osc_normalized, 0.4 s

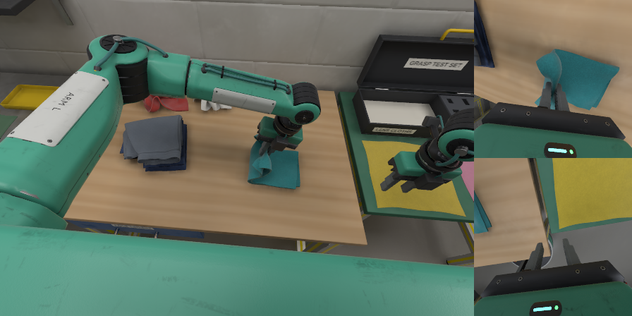R 400 -370 930, 1 0 -100, 0 -100 0, 40. L 508 -47 888, 1 30 -95, -1 -95 -30, 9. Base. Head 5 57. Camera 125 3 1440, 54 5 -84, 9 -100 0

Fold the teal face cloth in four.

[0.000, 0.000, 0.000, 0.000, 0.000, 0.000, 0.27, -0.004, -0.193, -0.117, 0.186, 0.001, 0.004, 0.91, 0.000, 0.000, 0.000, 0.000, 0.000]
